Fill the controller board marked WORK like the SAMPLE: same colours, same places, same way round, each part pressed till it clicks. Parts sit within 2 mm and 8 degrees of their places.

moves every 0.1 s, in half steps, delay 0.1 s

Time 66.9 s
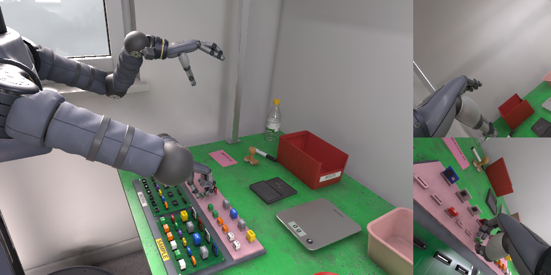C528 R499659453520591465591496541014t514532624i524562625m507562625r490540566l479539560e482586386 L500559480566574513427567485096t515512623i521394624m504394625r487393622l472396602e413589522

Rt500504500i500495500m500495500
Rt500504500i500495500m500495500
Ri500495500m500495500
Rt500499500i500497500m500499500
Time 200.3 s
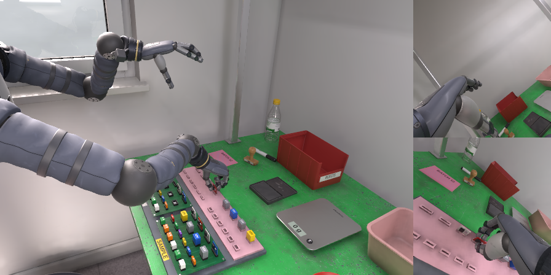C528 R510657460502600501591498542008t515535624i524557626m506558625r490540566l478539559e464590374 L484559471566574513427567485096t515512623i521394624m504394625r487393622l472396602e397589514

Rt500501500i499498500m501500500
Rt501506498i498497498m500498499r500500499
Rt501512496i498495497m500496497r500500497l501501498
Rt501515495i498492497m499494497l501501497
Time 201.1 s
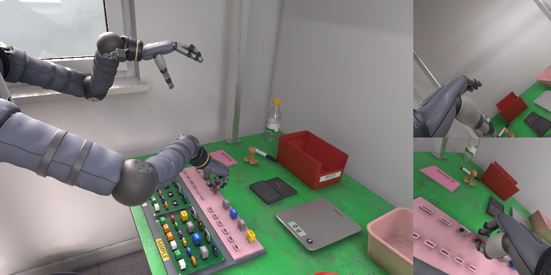C528 R510657461502600501591498542003t515537624i523555626m506555625r490540562l479540556e464590374 L484559471566574513427567485096t515512623i521394624m504394625r487393622l472396602e397589514

R497474499
R496462500r500501497l500501498
R477462507497500499500
R445474518493500499500e503492512
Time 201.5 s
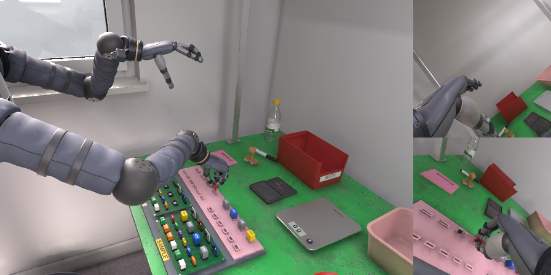C528 R510652461502600501591498542003t515537624i523555626m506555625r490540559l479540554e465589373 L484559471566574513427567485096t515512623i521394624m504394625r487393622l472396602e397589514

R417488530490500496500r499501498l500501498e498500527
R400496535489500494500e492508538
R396500536487500495500
R400502535488500496500r500502499
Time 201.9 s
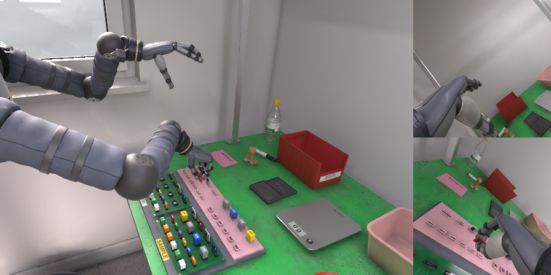C528 R494649466505600495591498542003t515537624i523555626m506555625r490542556l478541551e464589377 L484559471566574513427567485096t515512623i521394624m504394625r487393622l472396602e397589514

R413508530490500496500
R429514523492500497500
R454520515495500498500
R481520506
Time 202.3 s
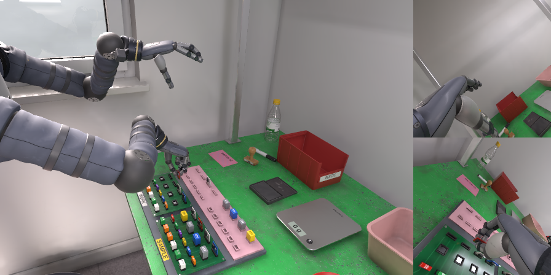C528 R476650472508599488591498542003t515537624i523555626m506555625r490543556l478541551e460592387 L483559471566574513427567485096t515512623i521394624m504394625r487393622l472396602e397588514

R498518501
R502512499
hold
hold
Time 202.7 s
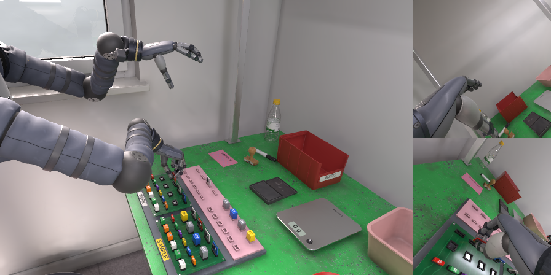C528 R473654473509599487591498542003t515537624i523555626m506555625r490543556l478541551e458594389 L484559471566574513427567485096t515512623i521394624m504394625r487393622l472396602e397589514

hold
hold
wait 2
R502506499501504502500t503520492i498489495m500491496
R502510499503506501500t503524490i498487494m500489495
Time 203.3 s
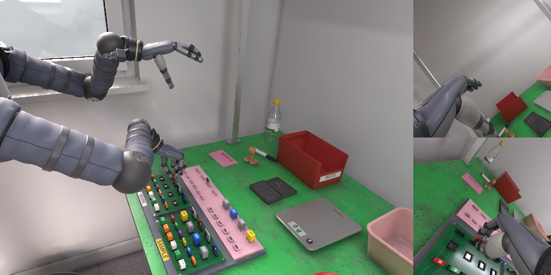C528 R473654473508599487591498542003t515537624i523555626m506555625r490543556l478541551e458594389 L484559471566574513427567485096t515512623i521394624m504394625r487393622l472396602e397589514

R500512500
R499510498503502501500t503524490m499488494
R501510493511500506500
R502512488519500509500e508506458
